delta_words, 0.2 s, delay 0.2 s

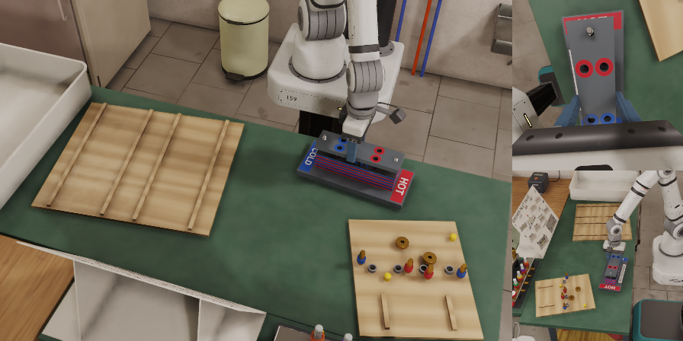R 239 1057 1048, 3 100 2, -43 3 -90, 58. Base. Camera 1156, 0 74 68, 100 0 0

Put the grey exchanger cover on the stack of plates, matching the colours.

R right 1 down 17 tipnear 1 tipleft 1 close 15 B500500500
